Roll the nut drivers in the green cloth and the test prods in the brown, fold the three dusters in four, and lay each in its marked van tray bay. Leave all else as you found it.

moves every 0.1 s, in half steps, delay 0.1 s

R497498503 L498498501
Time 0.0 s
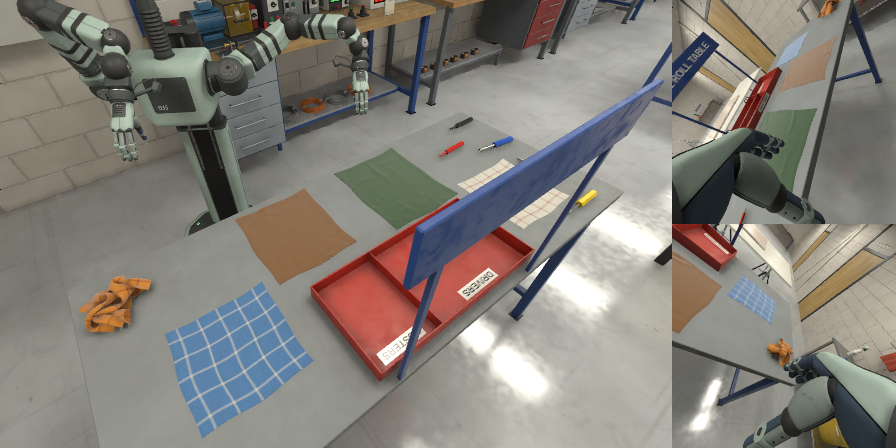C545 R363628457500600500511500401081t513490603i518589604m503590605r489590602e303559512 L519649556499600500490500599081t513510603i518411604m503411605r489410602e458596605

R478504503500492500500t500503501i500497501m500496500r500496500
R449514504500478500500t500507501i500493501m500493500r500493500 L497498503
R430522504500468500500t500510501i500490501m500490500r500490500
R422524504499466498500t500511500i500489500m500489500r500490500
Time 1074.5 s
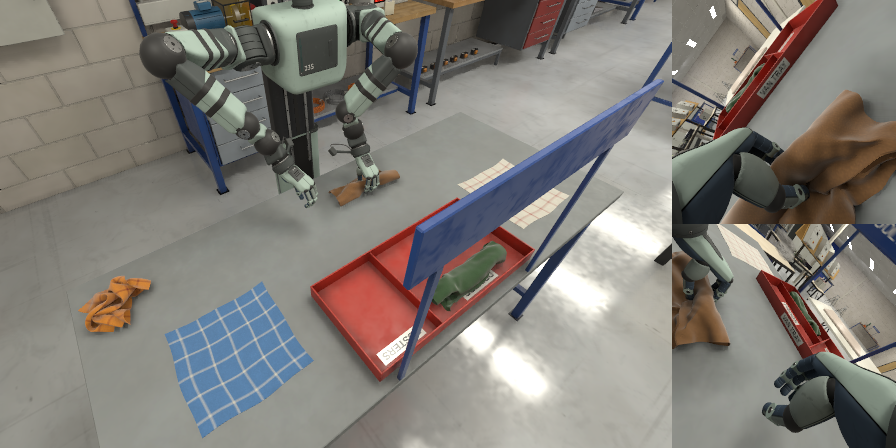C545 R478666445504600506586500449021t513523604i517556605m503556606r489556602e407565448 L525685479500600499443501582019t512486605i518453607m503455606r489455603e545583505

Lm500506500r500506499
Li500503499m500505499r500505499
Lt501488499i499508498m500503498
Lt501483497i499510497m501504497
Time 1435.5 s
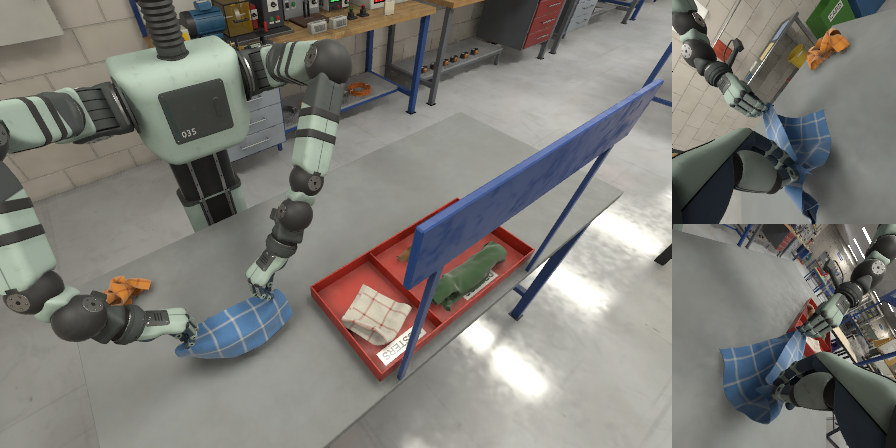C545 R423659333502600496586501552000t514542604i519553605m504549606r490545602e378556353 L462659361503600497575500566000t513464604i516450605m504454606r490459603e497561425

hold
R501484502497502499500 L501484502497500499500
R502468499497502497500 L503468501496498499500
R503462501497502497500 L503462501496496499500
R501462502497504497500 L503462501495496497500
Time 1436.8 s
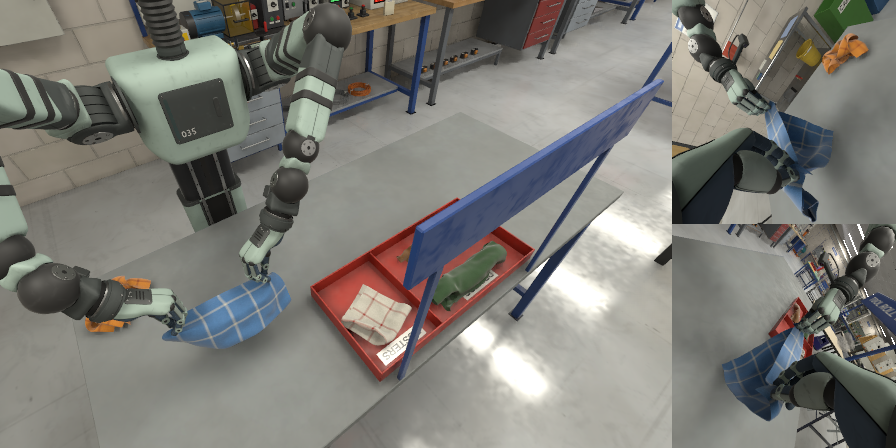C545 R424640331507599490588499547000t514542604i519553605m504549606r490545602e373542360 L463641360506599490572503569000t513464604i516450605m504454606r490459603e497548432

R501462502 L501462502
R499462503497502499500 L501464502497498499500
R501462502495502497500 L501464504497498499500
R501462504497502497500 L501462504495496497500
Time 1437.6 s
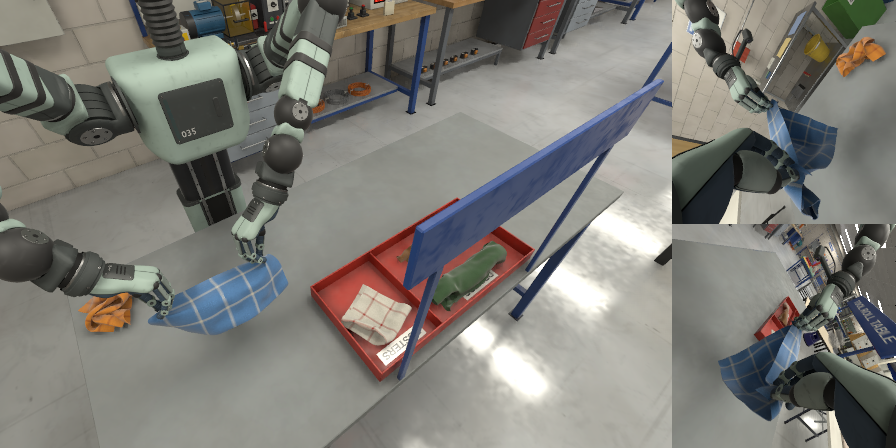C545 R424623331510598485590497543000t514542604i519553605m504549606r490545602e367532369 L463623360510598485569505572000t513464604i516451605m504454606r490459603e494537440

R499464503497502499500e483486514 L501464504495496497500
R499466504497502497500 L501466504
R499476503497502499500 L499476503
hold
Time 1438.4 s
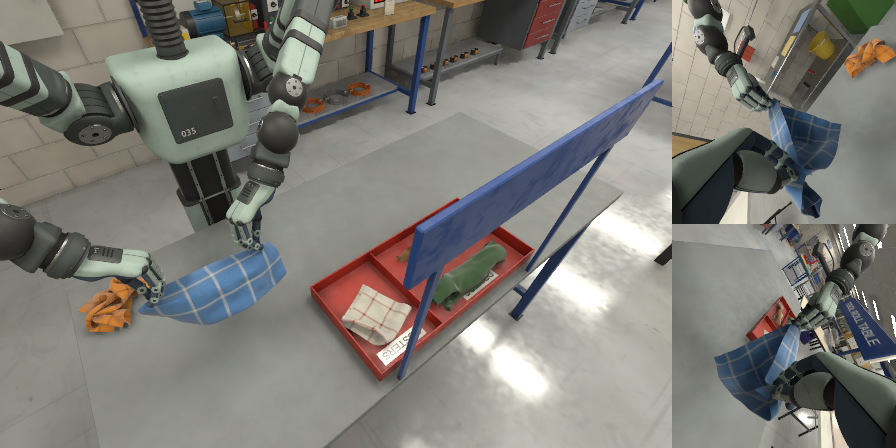C545 R424616330511598483591497541000t514542604i519553605m504549606r490545602e364529372 L463616359511598482568505574000t513464604i516451605m504454606r490459603e493533443

hold
hold
hold
hold
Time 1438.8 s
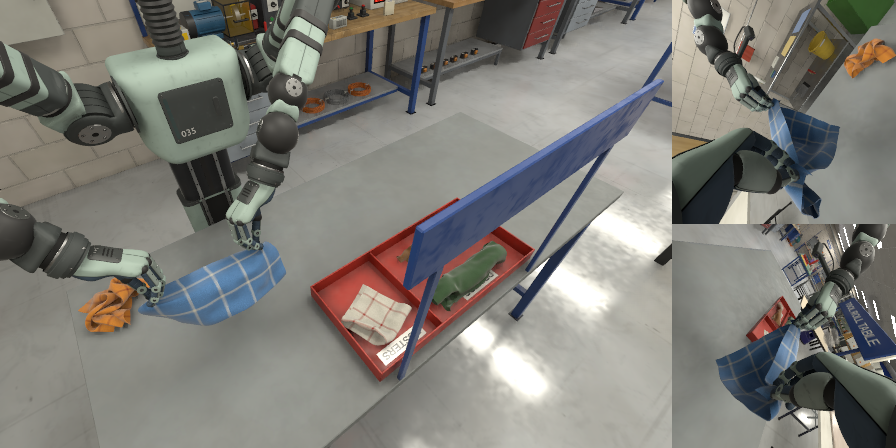C545 R424616331511598482591497541000t514542604i519553605m504549606r490545602e364529372 L463616360511598482568505574000t513464604i516451605m504454606r490459603e493533443

hold
hold
hold
hold
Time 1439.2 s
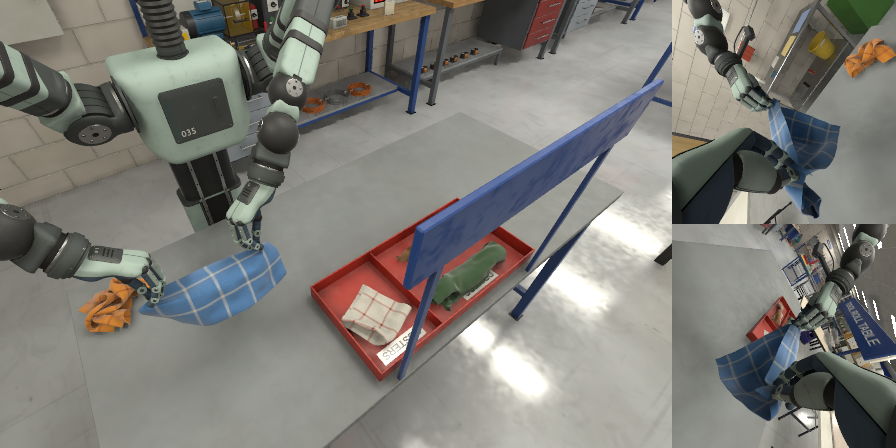C545 R424616330511598482591497541000t514542604i519553605m504549606r490545602e364529372 L463616360511598482568505574000t513464604i516451605m504454606r490459603e493533443

R507502496497502499500 L507502496497498499500
R514504485497502497500 L514504485495498497500
R517506480497502497500 L517506480495498497500
R517506480497502497500 L519506479
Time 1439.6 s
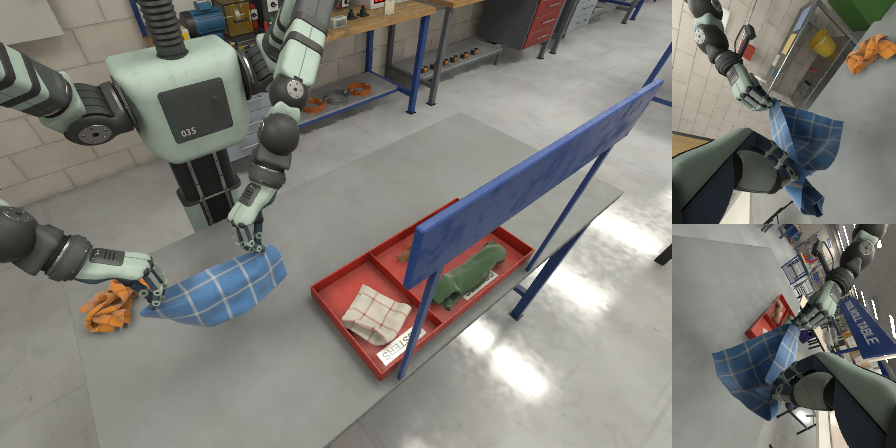C545 R426616329512597481591496540000t514542604i519553605m504549606r490545602e365530371 L465616358512597481567506574000t513464604i516451605m504454606r490459603e493534442

R517504482495502497500t502526486 L517506480496498499500
R515504482495502497500 L515506482495498497500
R516504484495500497500i498486495r500499500 L516506484495498497500e506518487
R515506482497500497500 L515504482495496497500e508518487
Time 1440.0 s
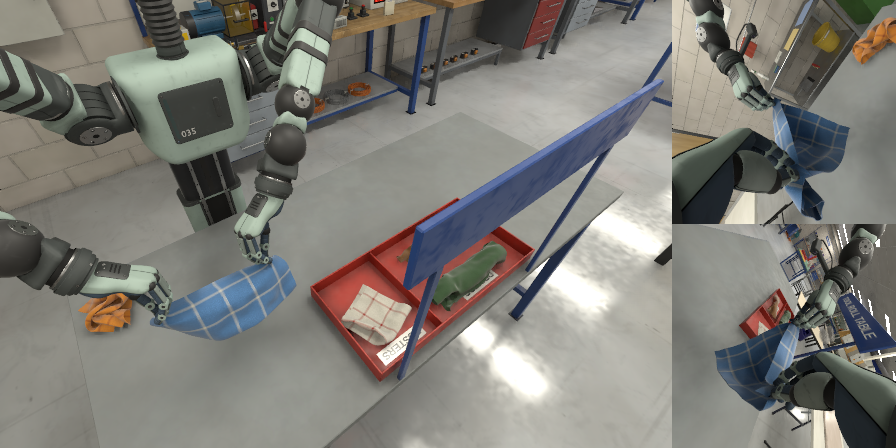C545 R429618323514597478592496539000t515543604i519553605m504545605r490545602e367532368 L468618352514597478566507575000t513464604i516451605m504454606r490459603e493536439

R517506482497502497500 L517504480495496497500
R515506482495502497500 L515508481495498497500
R510514486 L513516487
R508522491 L508522493
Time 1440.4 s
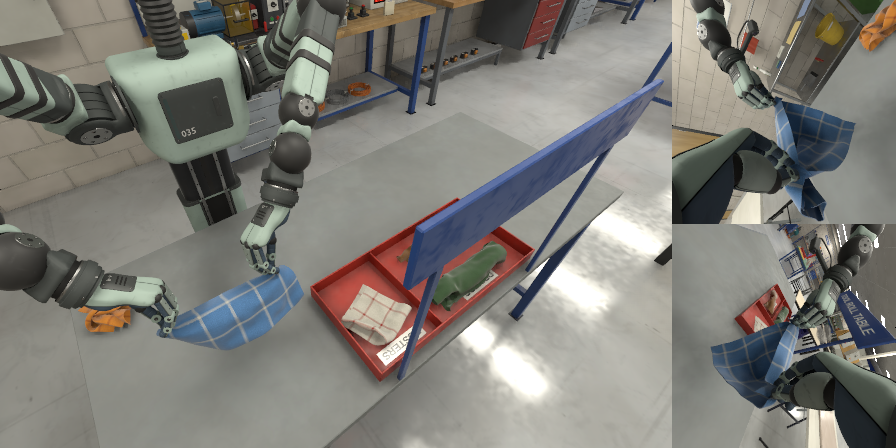C545 R433620318516596475592495539000t514543604i518554605m504545605r490544602e370536364 L472620347516596475565509576000t513464604i516451605m504454606r490459603e494540436

R507526496499500498500 L506526494497500499500
R507526496 L506526494
R506528494497500499500 L507526496
R506528494 L507528496
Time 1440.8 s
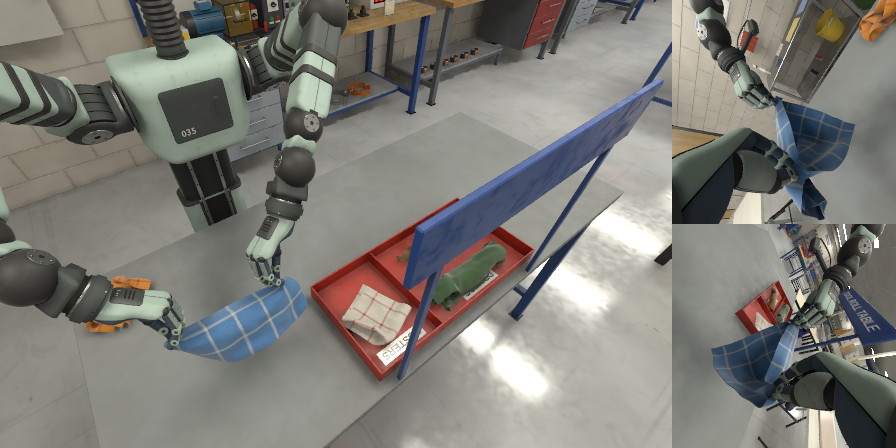C545 R435626316517595475592494539000t514543604i518554605m504545605r490544602e372541361 L474626345517595474565509576000t513464604i516451605m504454606r490459603e495544433

R506526494 L506528494
R505524496 L505526496498500501500
R500524506 L500524506
R493522517498498501500 L494522515500502500500
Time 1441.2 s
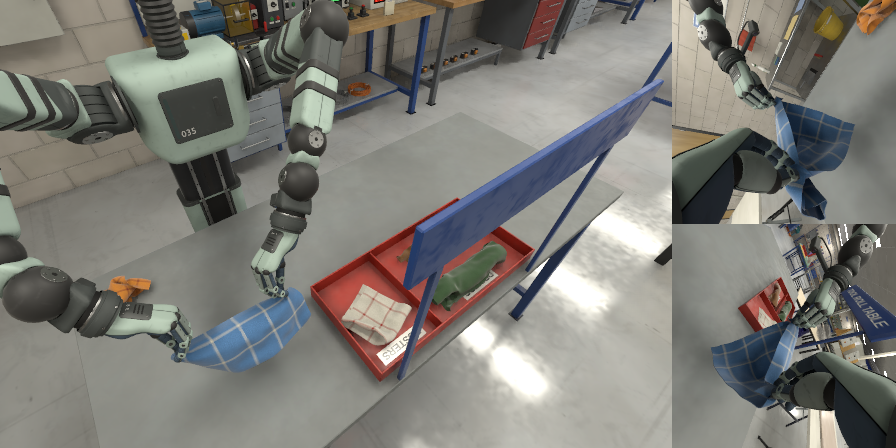C545 R436632314517595474592494539000t514543604i518554605m504545605r490544602e374544358 L475632343517595474565509576000t513464604i516451605m504454606r490459603e496548431

R490520520499496503500 L492520520502504499500
R490520520 L490520520
R489522518501498502500 L490522520502502499500
R489520518503498501500 L489520518502502499500
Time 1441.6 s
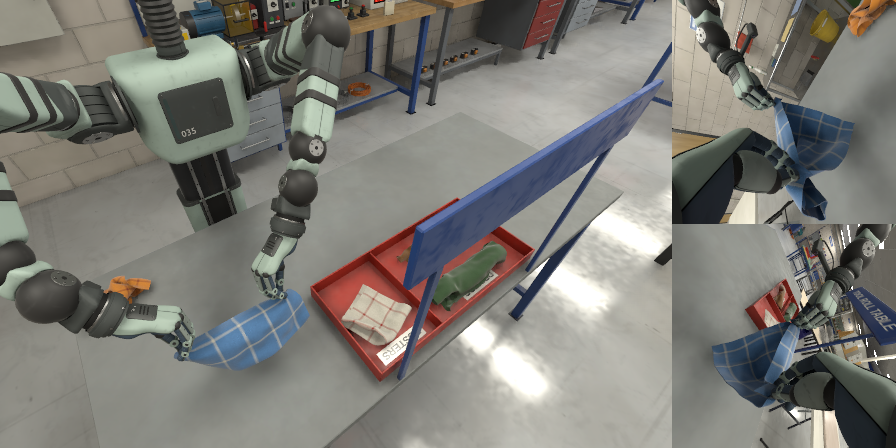C545 R434637318516595474591495540000t514543604i518554605m504545605r490544602e374545358 L473637347516595475566508574000t513464604i516451605m504454606r490459603e496550430

R490518520503496501500 L490520520503504501500
R488516521501496502500 L488516521
R487516523501498504500 L488514523503502501500
R488514523503498503500 L488514523503502501500
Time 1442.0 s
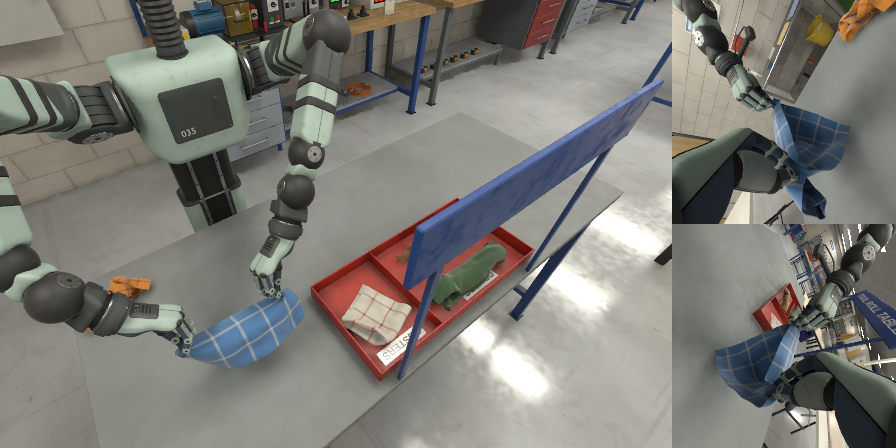C545 R432641321516596476591495542000t514543604i518554605m504545605r490544602e374546357 L471641350515596476568507573000t513464604i516451605m504454606r490459603e497550430

R488514523 L488516523503502501500
R488516523503498501500 L488516523503502501500
R488516521501498504500 L488516523503502501500
R488516523501498504500 L490516522503502501500
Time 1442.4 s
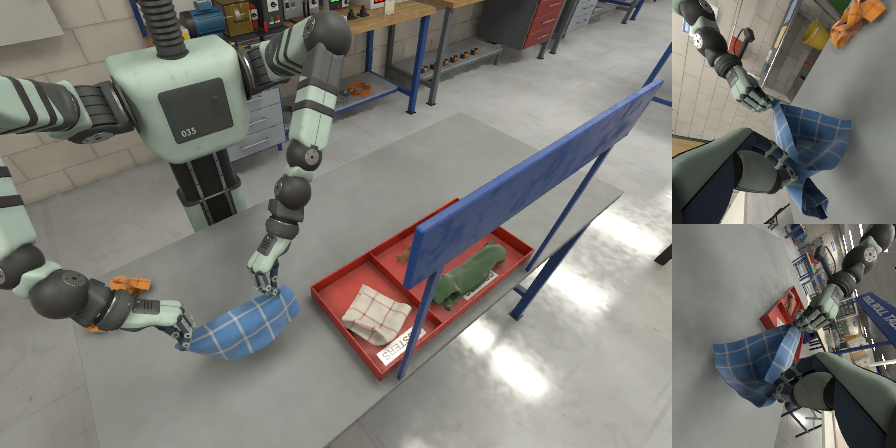C545 R429645325515596478590496543000t514543604i518554605m504545605r490544602e374546357 L468645354514596478569506572000t513464604i516451605m504454606r490459603e497551430

R488514523503498501500 L490516522503502501500
R488514523503498501500 L488516523503502501500
R488514521503496503500 L488514521503502501500
R488516523 L488516523504502501500
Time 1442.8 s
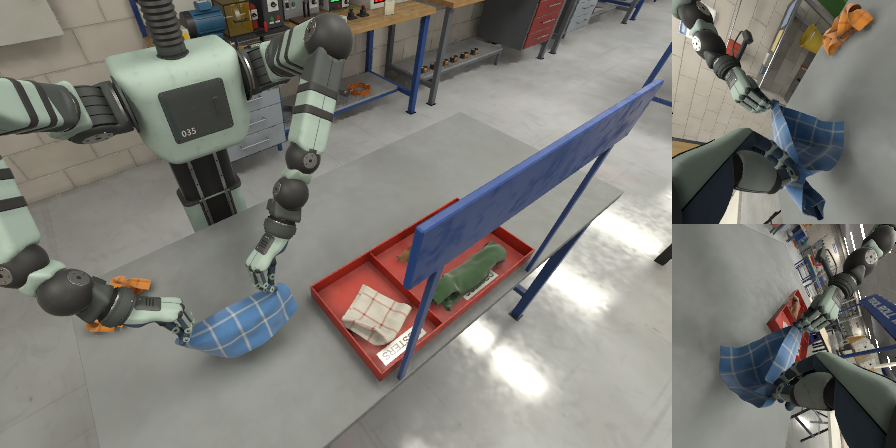C545 R426648330513597480590497544000t514543604i518554605m504545605r490544602e374546357 L466649359513597479570506571000t513464604i516451605m504454606r490459603e497552429

R488516523501498502500 L488516523504502501500
R487516523503498503500 L487516523503502501500
R485518526503498503500 L485518526503502501500e508516498
R487518525503498501500 L485518526503502501500
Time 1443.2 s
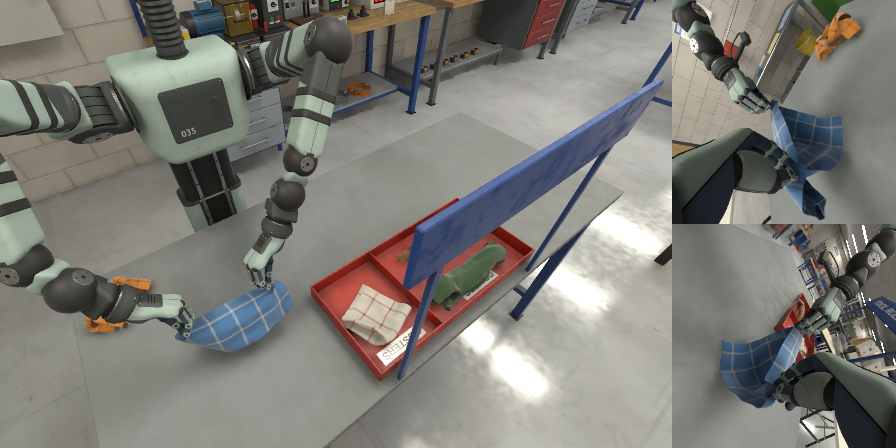C545 R424652334512598482589498546000t514543604i518554605m504545605r490544602e374547356 L463653363512598482571504570000t513464604i516451605m504454606r490459603e497553429

R487516525503498503500 L487518525503502503500
R487516525503498503500 L489516525503502503500
R485518526503496503500 L487516525503502501500
R485518526 L485518526503504501500
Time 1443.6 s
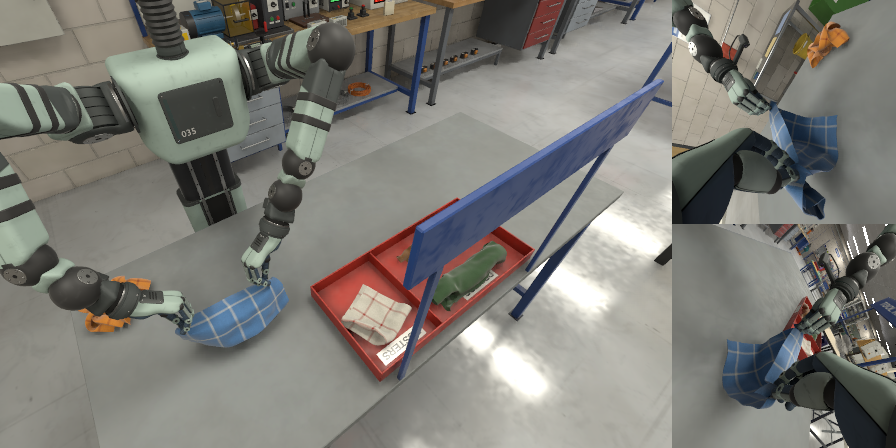C545 R421656339510598485588498548000t514543604i518554605m504545605r490544602e375549356 L460657368510598484572504569000t513464604i516451605m504454606r490459603e499556428

R485516524503498503500 L485518526504504501500
R487516523503498503500 L487518525505502503500
R487518525503498503500 L487518525
R487518525 L487518525503502501500
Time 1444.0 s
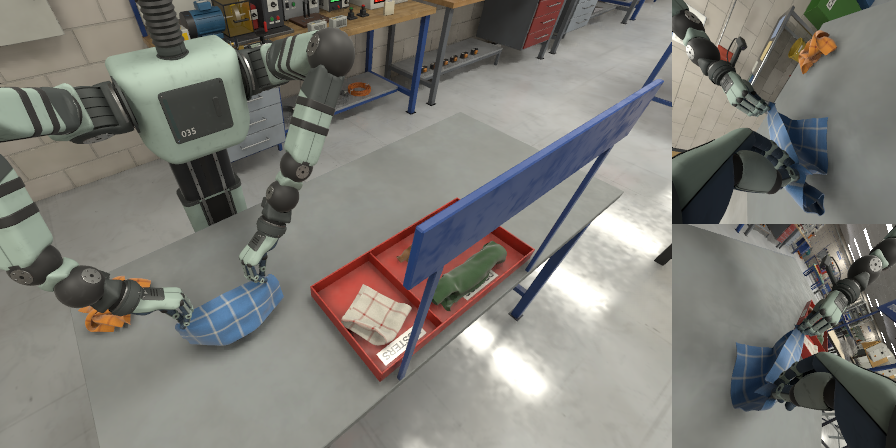C545 R417661344509599487587499549000t514543604i518554605m504545605r490544602e375550355 L456661373509599487574503568000t513464604i516451605m504454606r490459603e499558427

R487518525503498501500 L487518523503502501500
R487518523503498503500 L487518523503502503500
R487518523503498503500 L487518523503502503500
R487520523503498501500 L487520523503502501500
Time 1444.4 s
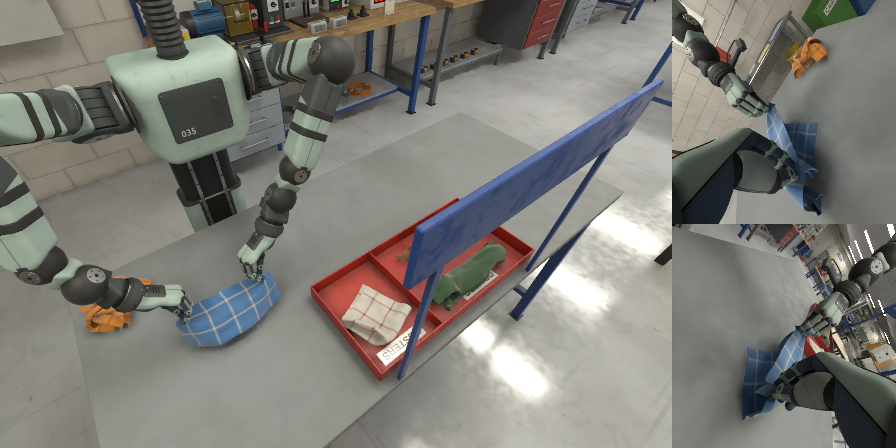C545 R414665349507599489586499550000t514543604i518554605m504545605r490544602e375553354 L453665378507599489575502567000t513464604i516451605m504454606r490459603e499561426

R487518523503498501500 L487520523503502501500
R487518523503498503500 L487520523503502501500
R487520523503498503500 L487518523503502501500
R487518523 L488518523503502503500
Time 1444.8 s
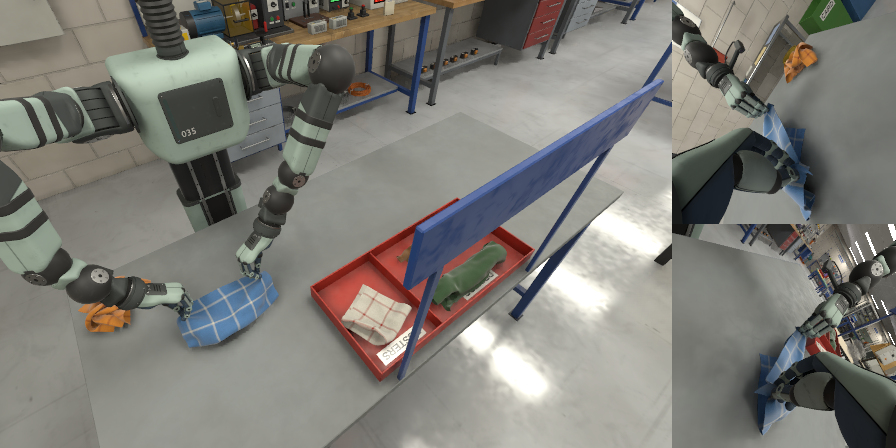C545 R411670353505600492586499552000t514543604i518554605m504545605r490544602e376556352 L450670382506599491575502566000t513464604i516451605m504454606r490459603e499564425

R487518525503498501500 L488520523505502503500
R487518523503498503500 L488520523
R488518521503498503500 L488518523503502501500
R489516518503498503500 L490516520503502503500
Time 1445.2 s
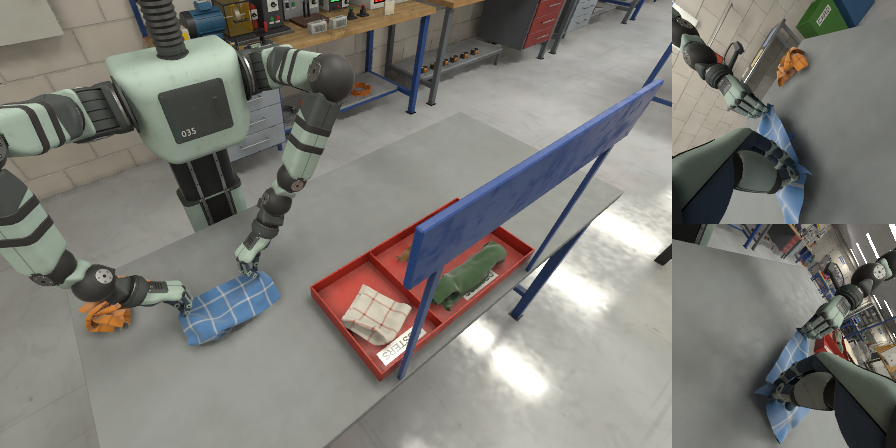C545 R408674358504600494585500553000t514543604i518554605m504545605r490544602e376559351 L447674387504600494576501565000t513464604i516451605m504454606r490459603e498568423

R495510512 L494510513
hold
hold
hold
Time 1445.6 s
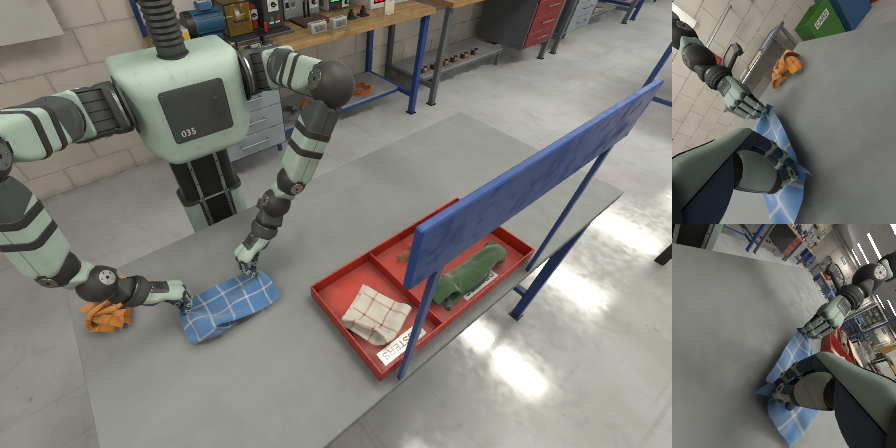C545 R407677360503600495585500553000t514543604i518554605m504545605r490544602e377562350 L446677389503600495577501564000t513464604i516451605m504454606r490459603e498570423

hold
hold
hold
L500498500
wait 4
R495506510502500499500 L495506512503500501500
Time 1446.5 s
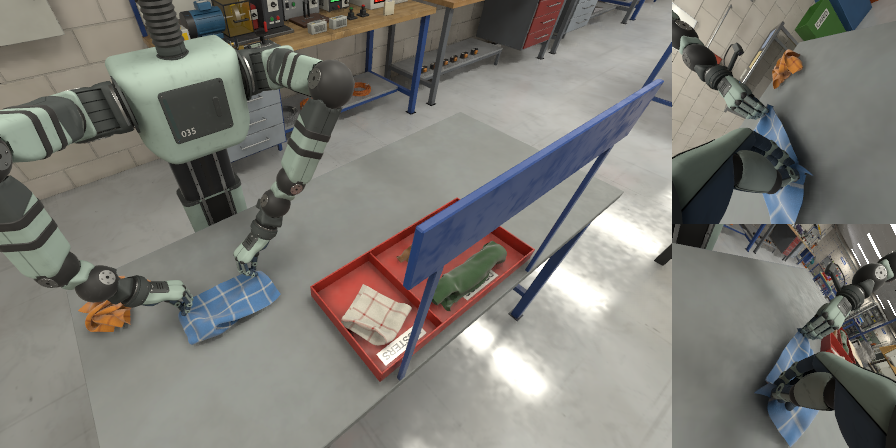C545 R407677360503600495585500553000t514543604i518554605m504545605r490544602e377562350 L446677389503600495577501564000t513464604i516451605m504454606r490459603e498570423

R490512516503498501500 L492514521504500501500
R489516518503498503500 L490518522504500501500
R488518521503498503500 L490518520503502503500
R489518518505500503500 L490518520503502503500
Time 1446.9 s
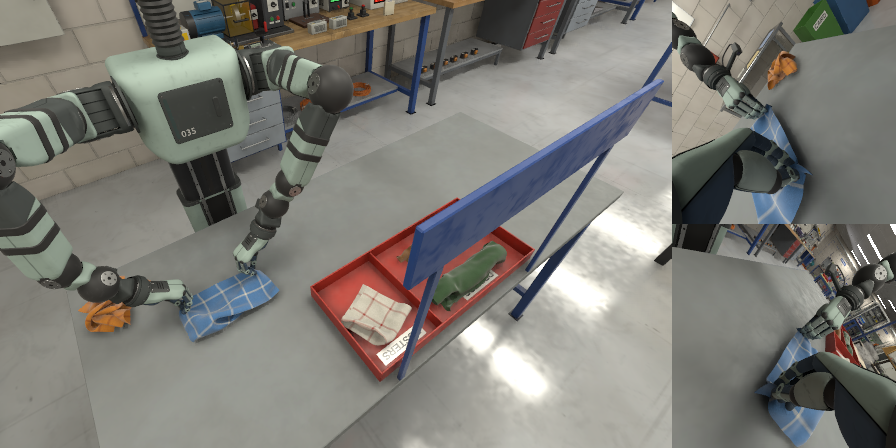C545 R405680363501600498584500554000t514543604i518554605m504545605r490544602e377565349 L443680393501600498577500563000t513464604i516451605m504454606r490459603e498573422

R491516518505500503500 L491516518503500503500
R494510513 L495510512503500501500
hold
hold
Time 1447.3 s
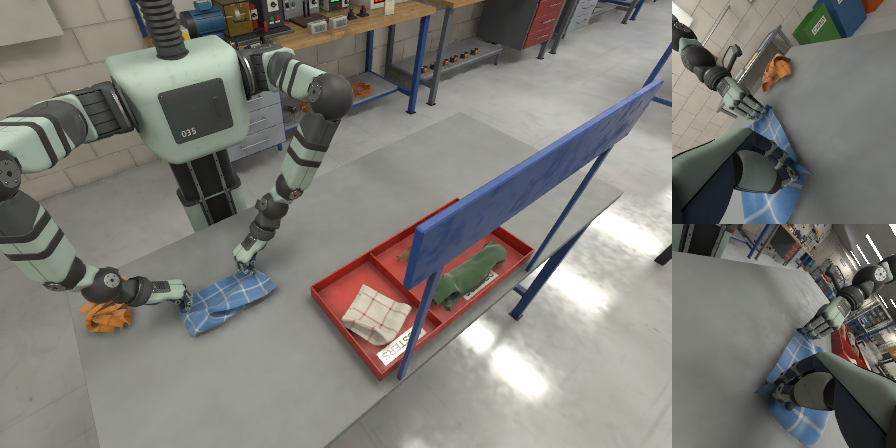C545 R403683366500600500584500554000t514543604i518554605m504545605r490544602e377568349 L442683395500600500577500563000t513464604i516451605m504454606r490459603e498576421

hold
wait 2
R502486499 L502488499
R505476496 L503478497
R505472496e494474506 L505472496
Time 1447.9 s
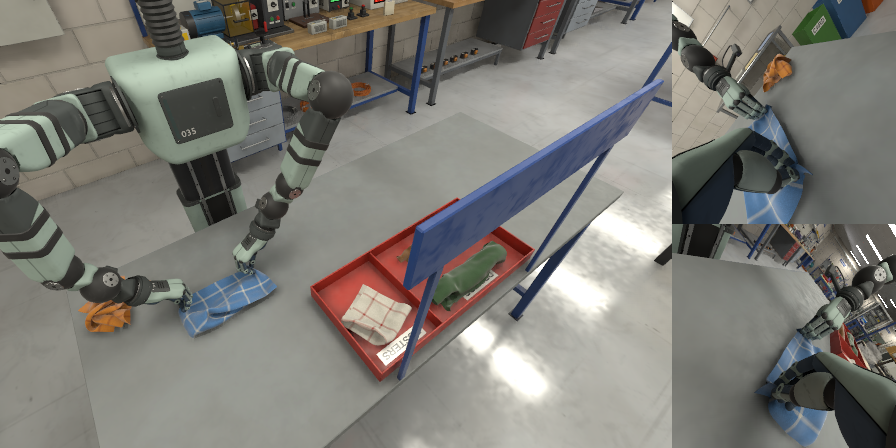C545 R404680365500600500584500554000t514543604i518554605m504545605r490544602e377565349 L443681394500600500577500563000t513464604i516451605m504454606r490459603e498573422

R505472496498500501500 L505472496
R506472494 L506474494
R508476491497500499500 L508476491497500499500
R510476491495500497500 L507476489495500497500e505484509
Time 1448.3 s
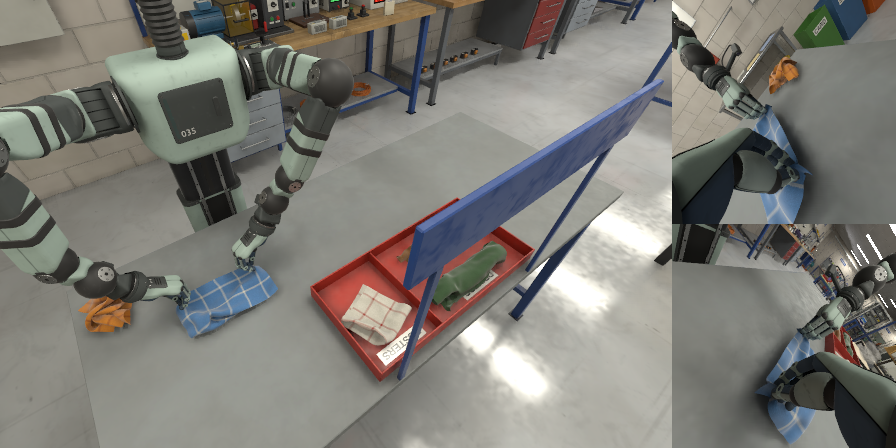C545 R405675363500600499584500554000t514543604i518554605m504545605r490544602e376561351 L444676392500600500577500563000t513464604i516451605m504454606r490459603e498569423

R508476491495502497500 L507476489495498497500
R508476491495502497500 L508476493497498497500
R508478491 L508476491495498497500
R504484494497500499500
